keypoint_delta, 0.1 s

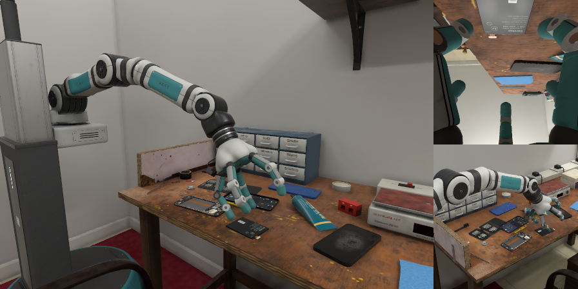R 89 220 520, 42 81 -41, 88 -48 -4, 121, tips 0 -68 147, 65 -21 147, 40 55 147, -40 55 147, -65 -21 147. Camera 296, 0 17 98, 100 1 0

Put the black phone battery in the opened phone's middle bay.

R511509489495503500503499495t500498500i502500500m501502500r499501500l498500500
